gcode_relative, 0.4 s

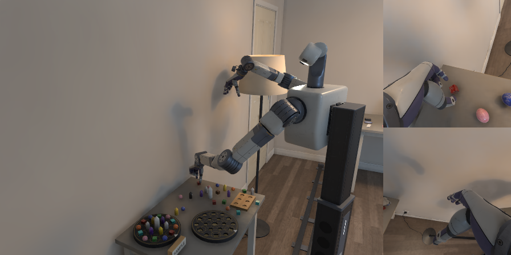R 605 -54 572, 0 0 -100, 100 0 0, 96, tips 15 -12 123, 21 106 124, 4 106 125, -13 107 122, -28 104 102. L 645 210 42, 0 0 -100, -93 37 1, 28, tips 15 -17 124, 15 -77 125, 6 -44 74, -10 -40 66, -21 -39 60. Camera -529 1269 886, 72 -62 -30, -66 -75 -2

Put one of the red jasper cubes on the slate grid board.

T2 G91 G1 X-1.1 Y-0.8 Z-12.5 A0.0 B0.0 C-0.5 S9.5
T2 M100 (thumb) 0.0 -14.2 0.1
T2 M100 (index) -0.3 12.6 0.0
